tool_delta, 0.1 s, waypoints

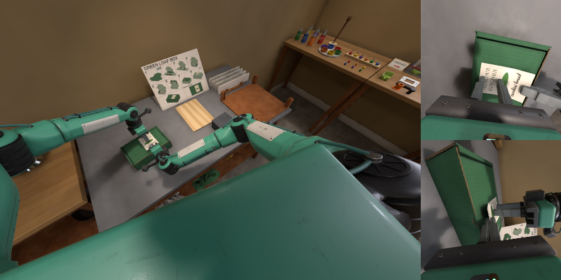R -319 671 391, -64 34 68, -23 -94 25, 0. L -374 673 450, 0 100 -1, 69 -1 -72, 29. Base. Head -22 57. Camera 759, 0 84 54, 100 0 0

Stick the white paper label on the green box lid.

R501500500501500500501 L499500507500500502499 B500500500 E501500
